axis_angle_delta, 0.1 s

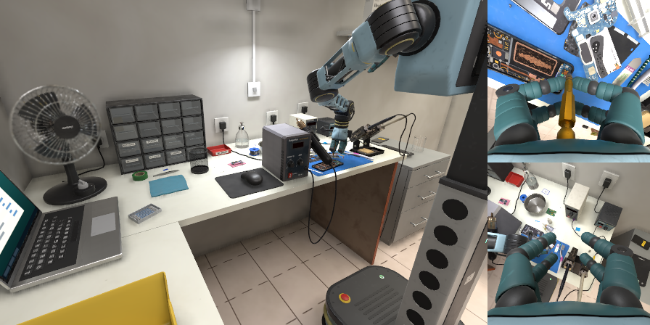R 470 -222 1168, 58 27 -77, 42 -91 0, 35, tips 19 -26 131, 19 26 131, -19 26 131, -19 -26 131. L 424 -41 788, 0 0 -100, 52 -85 0, 4, tips 19 10 109, 19 -10 109, -19 -6 107, -19 6 107. Base. Camera -353 844 1214, 82 -41 -39, -46 -89 -2

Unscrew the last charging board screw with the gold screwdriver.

right position: 0.0 0.0 0.0; rotation: 0.69 -0.68 0.26 0.1; gripper: 3.4; thumb: 0.0 0.0 0.0; index: 0.0 0.0 0.0; middle: 0.0 0.0 0.0; ring: 0.0 -0.1 0.0
left position: 0.7 -0.8 -0.2; rotation: 0.00 0.00 1.00 38.5; gripper: 0.0; thumb: 0.0 -0.6 -0.4; index: 0.0 0.9 -0.6; middle: 0.0 0.6 -0.4; ring: 0.0 -0.6 -0.4
base: 0.0 0.0 0.0
